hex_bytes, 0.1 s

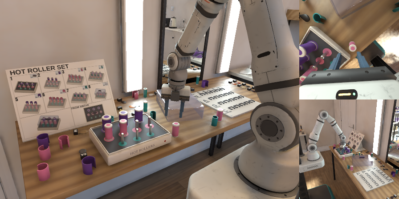R 112 419 785, -1 100 1, 99 1 -16, 48. Base. Camera 533, 1 41 91, 100 -3 0

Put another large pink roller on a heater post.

81582984880380D82B8F5800800800
